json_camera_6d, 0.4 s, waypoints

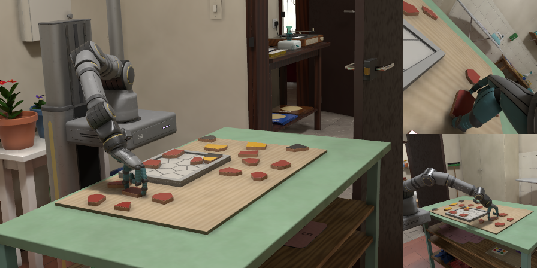R -174 146 1689, 6 97 22, 71 12 -69, 38, tips 13 4 105, 13 72 105, 5 37 60. Base. Camera 552, -4 -97 -23
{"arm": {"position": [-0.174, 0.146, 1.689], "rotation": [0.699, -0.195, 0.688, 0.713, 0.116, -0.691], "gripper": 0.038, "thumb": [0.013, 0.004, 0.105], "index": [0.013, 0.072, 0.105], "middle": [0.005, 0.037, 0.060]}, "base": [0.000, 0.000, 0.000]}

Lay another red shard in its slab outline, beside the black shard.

{"arm": {"position": [-0.157, 0.104, 1.699], "rotation": [0.787, -0.176, 0.591, 0.615, 0.140, -0.776], "gripper": 0.022, "thumb": [0.013, 0.016, 0.104], "index": [0.014, 0.059, 0.104], "middle": [0.005, 0.037, 0.056]}, "base": [0.000, 0.000, 0.000]}
